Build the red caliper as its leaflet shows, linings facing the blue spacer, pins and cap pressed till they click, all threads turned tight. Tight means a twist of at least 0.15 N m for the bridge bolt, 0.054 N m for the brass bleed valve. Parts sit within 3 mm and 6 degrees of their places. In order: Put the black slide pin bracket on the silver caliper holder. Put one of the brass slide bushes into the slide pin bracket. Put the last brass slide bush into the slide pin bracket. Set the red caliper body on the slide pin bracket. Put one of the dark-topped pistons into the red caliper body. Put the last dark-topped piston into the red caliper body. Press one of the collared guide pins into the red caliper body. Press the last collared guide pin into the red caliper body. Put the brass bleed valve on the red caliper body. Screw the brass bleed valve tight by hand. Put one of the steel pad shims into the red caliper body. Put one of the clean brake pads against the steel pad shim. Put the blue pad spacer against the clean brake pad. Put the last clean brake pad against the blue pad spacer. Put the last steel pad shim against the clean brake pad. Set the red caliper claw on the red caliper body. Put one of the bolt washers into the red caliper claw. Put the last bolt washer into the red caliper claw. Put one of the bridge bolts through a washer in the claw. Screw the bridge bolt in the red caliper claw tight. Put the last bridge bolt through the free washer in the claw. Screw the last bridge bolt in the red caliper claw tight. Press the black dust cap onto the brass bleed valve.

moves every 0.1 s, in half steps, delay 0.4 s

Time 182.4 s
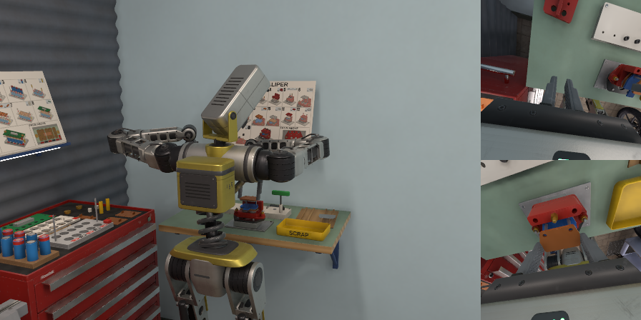C512 R506639711489596474592500460071e573581687 L448625733505599513593500463016e374577718

R500510500
R500508500
R501510498500498500500
R501510498
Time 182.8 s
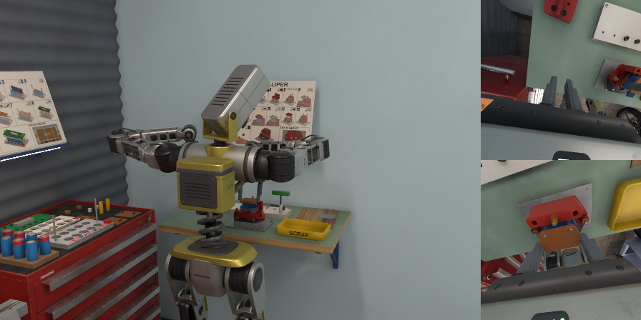C512 R506641711490596474592500461071e573583687 L448625733505599513593500463016e374577718

R501510498
R502510501
R502508501500498500500
R500502500
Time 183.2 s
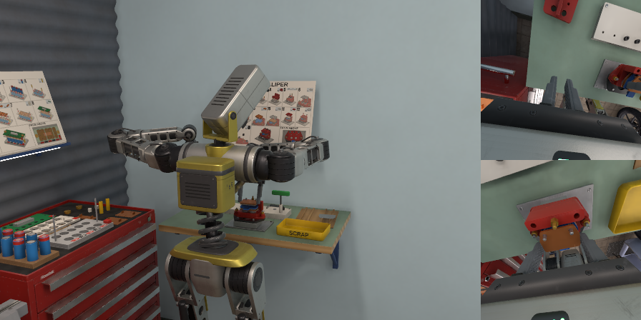C512 R506644711490596474592500462071e573584687 L448625733505599513593500463016e374577718

hold
hold
R500502500500500500510
R500502500500500500505
